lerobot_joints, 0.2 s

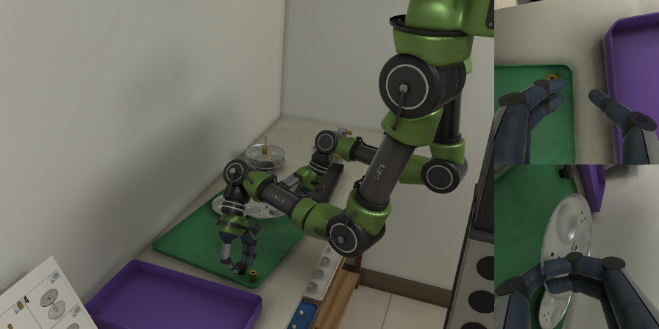R joints 11 -15 110 22 -83 -60, 471 -144 122, 59 68 -42, 28 31 91, 0, tips 0 -28 147, 12 -22 113, -12 -23 114. L joints -19 9 88 -38 -109 -98, 464 144 80, -22 1 -97, 24 97 -5, 29, tips 0 24 145, 12 -22 147, -12 -22 147. Torso joints 768. Base. Camera 1 1229 964, 34 -83 -45, -92 -39 2
{"right_j1.pos": 11.0, "right_j2.pos": -15.3, "right_j3.pos": 110.3, "right_j4.pos": 21.8, "right_j5.pos": -82.5, "right_j6.pos": -60.4, "right_grip.pos": 0, "right_thumb_x.pos": 0.0, "right_thumb_y.pos": -28.0, "right_thumb_z.pos": 147.0, "right_index_x.pos": 11.5, "right_index_y.pos": -21.6, "right_index_z.pos": 113.1, "right_middle_x.pos": -11.5, "right_middle_y.pos": -22.9, "right_middle_z.pos": 114.3, "left_j1.pos": -19.5, "left_j2.pos": 9.0, "left_j3.pos": 88.3, "left_j4.pos": -38.3, "left_j5.pos": -108.7, "left_j6.pos": -98.2, "left_grip.pos": 23, "left_thumb_x.pos": 0.0, "left_thumb_y.pos": 24.0, "left_thumb_z.pos": 145.4, "left_index_x.pos": 11.5, "left_index_y.pos": -22.3, "left_index_z.pos": 146.7, "left_middle_x.pos": -11.5, "left_middle_y.pos": -22.4, "left_middle_z.pos": 146.7, "t1.pos": 768.0, "forward.pos": 0.0, "left.pos": 0.0, "turn_left.pos": 0.0}

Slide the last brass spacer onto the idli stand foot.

{"right_j1.pos": 11.1, "right_j2.pos": -15.4, "right_j3.pos": 110.3, "right_j4.pos": 21.9, "right_j5.pos": -82.5, "right_j6.pos": -60.5, "right_grip.pos": 0, "right_thumb_x.pos": 0.0, "right_thumb_y.pos": -20.0, "right_thumb_z.pos": 145.1, "right_index_x.pos": 11.5, "right_index_y.pos": -23.4, "right_index_z.pos": 111.4, "right_middle_x.pos": -11.5, "right_middle_y.pos": -26.7, "right_middle_z.pos": 111.4, "left_j1.pos": -25.7, "left_j2.pos": 11.9, "left_j3.pos": 81.4, "left_j4.pos": -41.4, "left_j5.pos": -107.1, "left_j6.pos": -103.5, "left_grip.pos": 24, "left_thumb_x.pos": 0.0, "left_thumb_y.pos": 24.1, "left_thumb_z.pos": 145.2, "left_index_x.pos": 11.5, "left_index_y.pos": -22.4, "left_index_z.pos": 146.7, "left_middle_x.pos": -11.5, "left_middle_y.pos": -22.4, "left_middle_z.pos": 146.7, "t1.pos": 768.1, "forward.pos": 0.0, "left.pos": 0.1, "turn_left.pos": 0.0}
